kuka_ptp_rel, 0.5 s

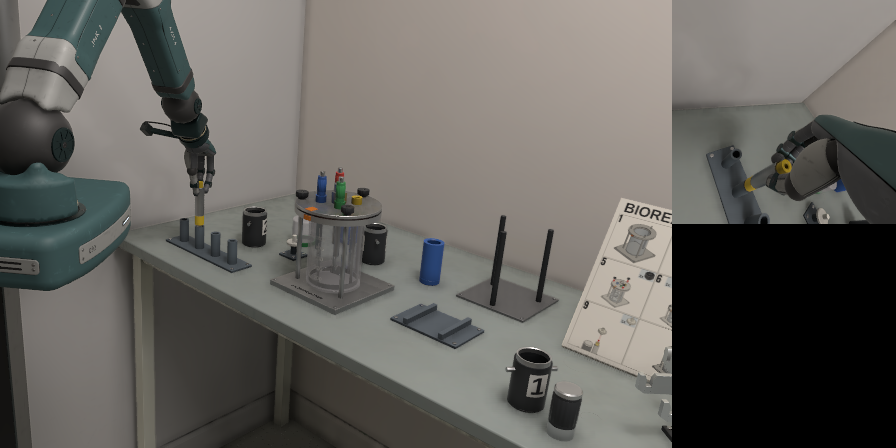R joints -78 34 112 -3 0, 164 556 150, 0 1 -100, 21 98 1, 13, tips 16 32 125, 24 59 125, 7 60 126. Torso joints 663. Base. Camera 533 -933 596, -4 95 -32, 100 6 7

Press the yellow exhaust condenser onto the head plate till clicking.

PTP_REL {A1 3.97, A2 -10.82, A3 -0.28, A4 11.09, A5 -0.12}
GRIP(0.2)
SET_thumb({thumb_x -0.1, thumb_y 5.1, thumb_z -2.9})
SET_index({index_x -0.8, index_y -2.6, index_z -1.1})
SET_middle({middle_x -0.6, middle_y -2.9, middle_z -1.8})
